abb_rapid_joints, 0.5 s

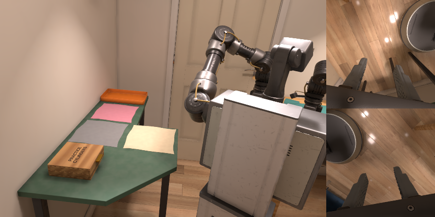R joints 134 13 -120 110 -57 34 97, 468 -113 173, 0 0 -100, 100 -3 0, 49. L joints 133 14 -120 109 -59 33 -88, 476 117 172, 0 0 -100, -100 4 0, 51. Torso joints 599. Base. Camera -731 -98 642, 76 51 -40, 58 -81 7
T_ROB_R: MoveAbsJ [133.9,13.1,-120.5,110.5,-57.2,33.6,97.4], vmax, fine, tool0;
T_ROB_R: g_MoveTo 49.0;
T_ROB_L: MoveAbsJ [132.8,13.8,-120.0,109.3,-59.0,33.1,-88.4], vmax, fine, tool0;
T_ROB_L: g_MoveTo 50.9;
Set_torso [599.3];
Set_base [0.0,0.0,0.0];

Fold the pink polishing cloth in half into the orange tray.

T_ROB_R: MoveAbsJ [133.8,12.9,-120.5,110.2,-57.2,33.7,97.3], vmax, fine, tool0;
T_ROB_L: MoveAbsJ [132.8,13.9,-120.0,109.3,-59.0,33.1,-88.6], vmax, fine, tool0;
Set_base [124.8,8.4,8.2];
